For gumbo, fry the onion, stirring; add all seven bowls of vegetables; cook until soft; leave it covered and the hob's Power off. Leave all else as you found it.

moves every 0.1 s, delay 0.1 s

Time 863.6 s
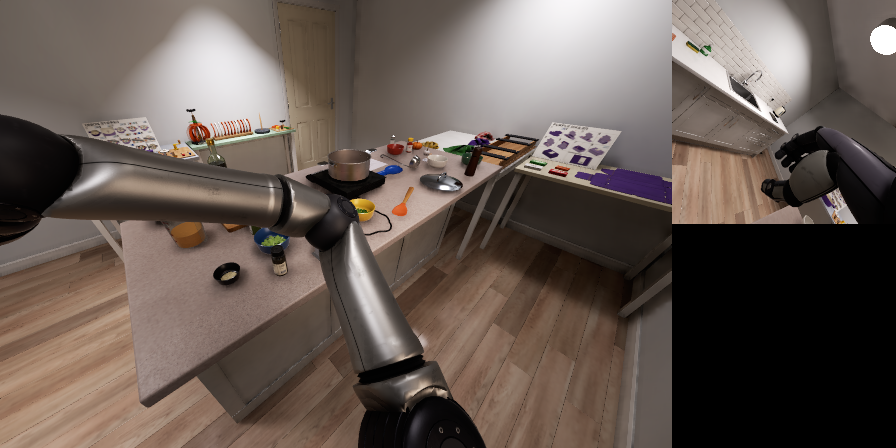C536 R403544286457590503410457506027t512519605i518559605m503559606r490559602e496551320 E449535

B479435546
B478433547
B477431549
B477430550
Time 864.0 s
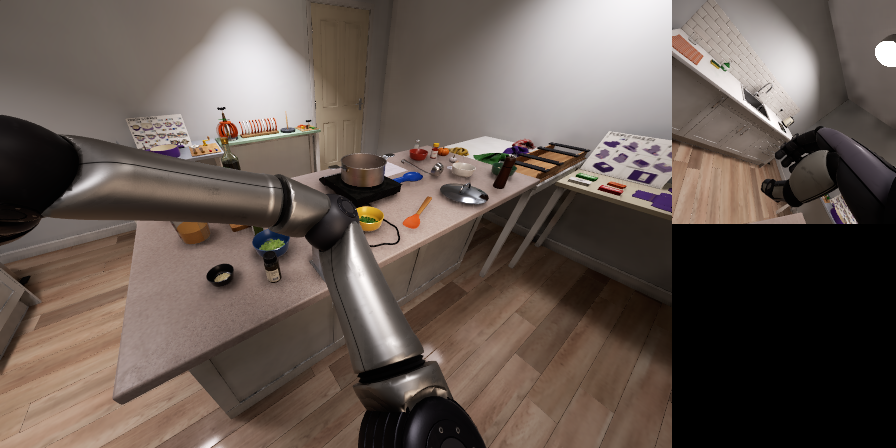C536 R403544286457590503410457506027t512519605i518559605m503559606r490559602e496551320 E449535

B477428551
B476428552
B476428552
B476428551
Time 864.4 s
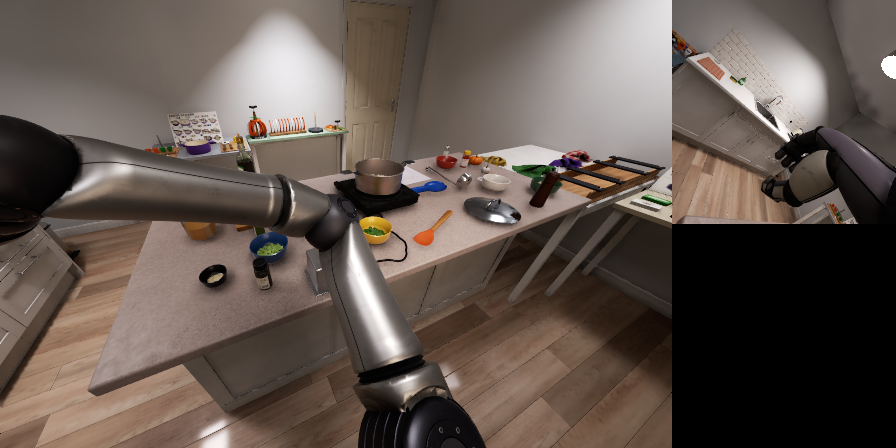C536 R403544286457590503410457506027t512519605i518559605m503559606r490559602e496551320 E449535

B477429550
B477431549
B478434548
B478436546
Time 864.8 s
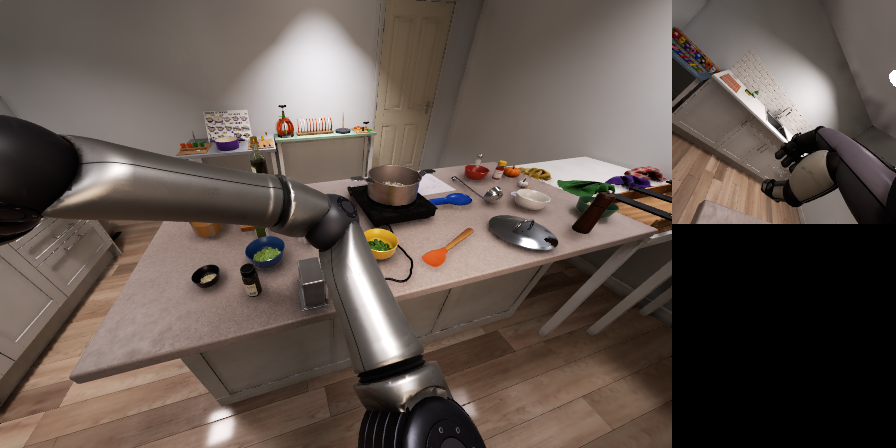C536 R403544286457590503410457506027t512519605i518559605m503559606r490559602e496551320 E449535

B479439543
B480442541
B482446539
B483450536
